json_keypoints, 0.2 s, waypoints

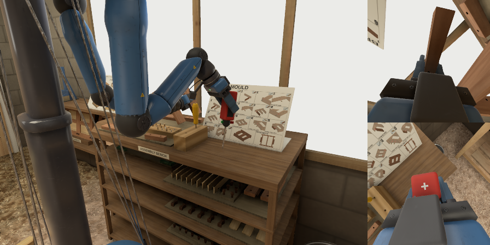R 444 -252 236, 50 -28 -82, -37 -92 9, 46. L 661 189 177, 97 26 0, -22 83 -51, 22. Base. Camera -261 -782 455, 63 72 -30, 74 -67 -3
{"right": {"points": [383.8, -218.4, 334.5, 456.1, -221.3, 233.2, 431.6, -282.5, 239.1]}, "left": {"points": [545.0, 158.2, 177.3, 656.2, 206.7, 166.3, 665.6, 171.8, 188.0]}, "base": [0.0, 0.0, 0.000]}

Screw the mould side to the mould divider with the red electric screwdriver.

{"right": {"points": [388.9, -178.9, 354.9, 450.7, -166.3, 249.0, 444.4, -222.3, 253.7]}, "left": {"points": [547.5, 158.0, 158.9, 660.9, 198.2, 155.5, 665.8, 180.0, 162.0]}, "base": [-0.1, 0.0, 0.000]}
